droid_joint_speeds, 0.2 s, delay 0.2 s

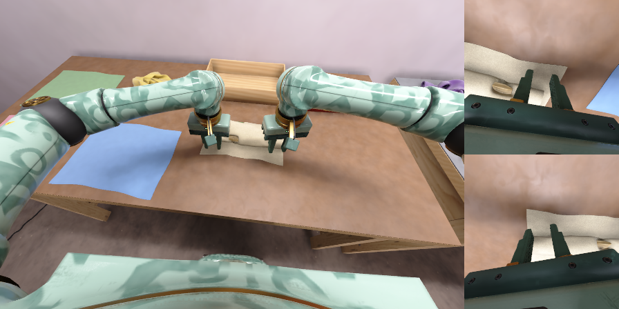R joints 89 32 -88 107 114 -109 101, 467 -115 64, 0 -1 -100, -16 99 -1, 30. L joints 82 25 -83 98 110 -112 107, 487 87 36, 0 1 -100, 2 100 1, 30. Torso joints 259. Base. Camera 169 4 479, 54 3 -84, 6 -100 0

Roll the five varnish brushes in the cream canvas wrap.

[-0.09, -0.06, -0.08, -0.07, -0.17, 0.18, 0.46, 0.73, 0.00, 0.00, 0.00, 0.00, 0.00, 0.00, 0.00, 0.73, 0.000, 0.000, 0.000, 0.00]
